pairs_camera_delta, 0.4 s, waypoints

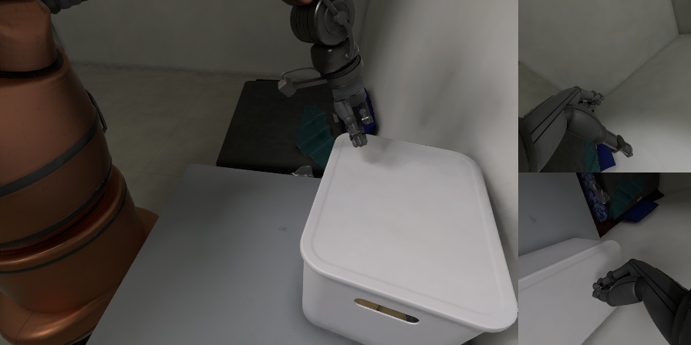R 180 -59 521, 35 93 6, 34 -18 92, 0, tips 13 33 105, 20 42 106, 6 42 105, -9 34 56. L -507 -566 881, 98 -13 -12, -2 61 -79, 81, tips 13 10 103, 18 -89 104, 3 -89 105, -11 -90 102. Camera 585, -1 -75 -66

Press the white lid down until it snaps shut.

R: position x=+24 y=+35 z=-19 rotation rx=+24.1 ry=+13.1 rz=+7.6 thumb thumb_x=+0 thumb_y=+7 thumb_z=-2 index index_x=-1 index_y=-4 index_z=-1 middle middle_x=+0 middle_y=-3 middle_z=-1 ring ring_x=+0 ring_y=+0 ring_z=-3 | L: position x=+0 y=+0 z=+0
